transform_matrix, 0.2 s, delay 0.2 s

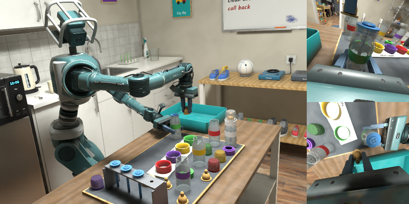R 535 -293 960, 0 0 -100, -60 80 0, 24. L 480 -280 859, 46 -87 -19, -88 -47 2, 52. Base. Camera 50 -1553 1421, 23 93 -29, 96 -26 -8
right matrix: -0.801 -0.598 0.000 0.535 -0.598 0.801 -0.004 -0.293 0.002 -0.003 -1.000 0.960; gripper: 0.024
left matrix: 0.105 -0.880 0.463 0.480 -0.161 -0.474 -0.865 -0.280 0.981 0.016 -0.191 0.859; gripper: 0.052
base: 0.000 0.000 0.000

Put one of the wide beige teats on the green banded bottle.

right matrix: -0.734 -0.679 -0.003 0.485 -0.679 0.734 -0.009 -0.276 0.008 -0.005 -1.000 1.001; gripper: 0.022
left matrix: 0.105 -0.880 0.462 0.481 -0.161 -0.474 -0.866 -0.280 0.981 0.017 -0.192 0.859; gripper: 0.046
